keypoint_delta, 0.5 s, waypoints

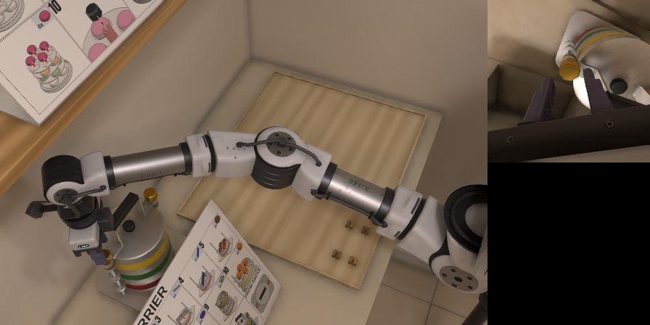R -327 878 506, 0 100 0, -15 0 99, 37. Base. Camera 1954, -4 78 63, 100 5 0

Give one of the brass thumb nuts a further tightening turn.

R498529500499501503502500503 B500500500
